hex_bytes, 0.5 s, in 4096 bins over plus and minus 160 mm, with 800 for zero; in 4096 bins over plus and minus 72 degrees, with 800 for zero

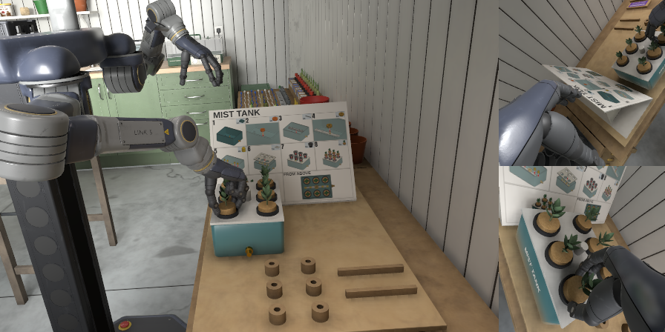R -81 429 844, 0 100 0, 77 0 64, 39, tips 14 19 124, 24 74 125, 6 73 125, -10 43 56, -22 42 51. L -168 199 1229, 0 100 0, -92 0 40, 96, tips 15 12 123, 21 -106 124, 4 -106 125, -13 -107 122, -28 -104 102. Base. Camera 560, -2 37 93, 100 6 0

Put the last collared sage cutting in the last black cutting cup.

7E87F36E18008008007537FE7AE80180183C8007FF8598058027DF8558037EE83A800800800800800800000800800800800800800800800800800800800800800800800800800
